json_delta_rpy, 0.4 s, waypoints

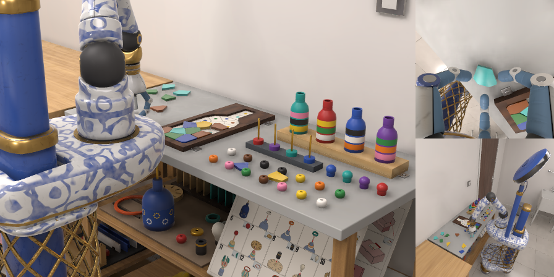R 330 255 27, 0 0 -100, 52 -86 0, 52, tips 0 -34 135, 29 17 134, -29 17 134. Base. Camera -812 -1275 708, 64 67 -36, 72 -69 0

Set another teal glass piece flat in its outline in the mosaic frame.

{"arm": {"position": {"x": 1.2, "y": -1.0, "z": -23.1}, "rotation": {"roll": 0.3, "pitch": 0.4, "yaw": 0.5}, "thumb": {"thumb_x": 0.0, "thumb_y": -0.1, "thumb_z": 0.0}, "index": {"index_x": 0.0, "index_y": -0.2, "index_z": -0.4}, "middle": {"middle_x": 0.6, "middle_y": -0.5, "middle_z": 0.1}}, "base": {"forward": 0.0, "left": 0.2, "turn_left": 0.0}}
